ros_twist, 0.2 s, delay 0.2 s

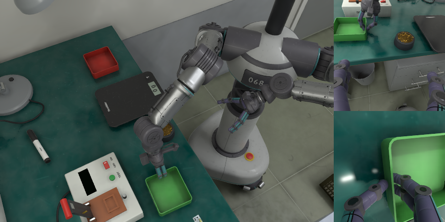R 457 -223 19, 23 25 -94, 71 62 34, 2, tips 0 -7 96, 8 6 98, -8 6 98. L 270 -79 119, 43 -72 -54, -86 -51 0, 83, tips 0 50 96, 8 -49 97, -8 -49 97. Camera 763 -118 844, -53 -15 -84, -28 96 1

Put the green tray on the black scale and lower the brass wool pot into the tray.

right_twist: {linear: {x: -0.021, y: -0.015, z: 0.134}, angular: {x: 0.00, y: 0.00, z: 0.00}}
right_gripper: {position: 0.001}
right_thumb: {thumb_x: 0.000, thumb_y: 0.074, thumb_z: -0.067}
right_index: {index_x: 0.000, index_y: -0.059, index_z: -0.049}
right_middle: {middle_x: 0.000, middle_y: -0.063, middle_z: -0.050}
left_twist: {linear: {x: 0.000, y: 0.000, z: 0.000}, angular: {x: 0.00, y: 0.00, z: 0.00}}
left_gripper: {position: 0.083}
left_thumb: {thumb_x: 0.000, thumb_y: 0.000, thumb_z: 0.000}
left_index: {index_x: 0.000, index_y: 0.000, index_z: 0.000}
left_middle: {middle_x: 0.000, middle_y: 0.000, middle_z: 0.000}
